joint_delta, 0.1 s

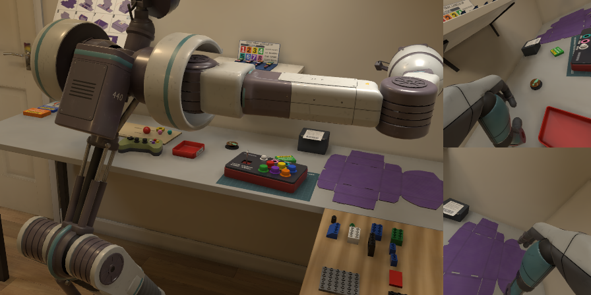R joints 122 84 -90 95 78 -60 23, 713 -634 283, 0 1 -100, 99 -16 0, 119, tips 21 -14 152, 30 130 154, 6 130 155. L joints 99 58 -83 108 65 -50 23, 740 201 113, 1 0 -100, -84 54 -1, 15, tips 24 -33 134, 26 -83 135, 8 -54 93. Torso joints 439. Base. Camera -881 -785 729, 83 43 -36, 48 -88 5

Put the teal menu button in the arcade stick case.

R501500500500500499500500t500500500 L496537509475523513475501t500500500i500500500m500500499 B500500500
